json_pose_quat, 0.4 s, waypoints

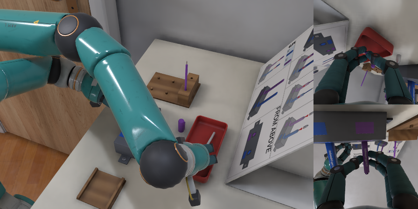R 496 313 81, 96 12 -25, -12 99 0, 7, tips 0 -13 145, 12 12 146, -12 12 146. L 662 237 45, 7 65 -76, -86 -34 -37, 0, tips 0 8 145, 12 -6 147, -12 -3 145. Camera 756 -166 638, -29 63 -72, 92 39 -3
{"right": {"position": [0.496, 0.313, 0.081], "rotation": [0.613, -0.048, 0.788, 0.037], "gripper": 0.007, "thumb": [0.000, -0.013, 0.145], "index": [0.012, 0.012, 0.146], "middle": [-0.012, 0.012, 0.146]}, "left": {"position": [0.662, 0.237, 0.045], "rotation": [0.316, -0.806, 0.479, 0.146], "gripper": 0.000, "thumb": [0.000, 0.008, 0.145], "index": [0.012, -0.006, 0.147], "middle": [-0.012, -0.003, 0.145]}}

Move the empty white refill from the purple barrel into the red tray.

{"right": {"position": [0.499, 0.314, 0.081], "rotation": [0.613, -0.046, 0.788, 0.039], "gripper": 0.000, "thumb": [0.000, 0.003, 0.138], "index": [0.012, 0.002, 0.142], "middle": [-0.012, -0.001, 0.140]}, "left": {"position": [0.661, 0.235, 0.035], "rotation": [0.313, -0.807, 0.480, 0.143], "thumb": [0.000, 0.006, 0.144], "index": [0.012, -0.002, 0.145]}}
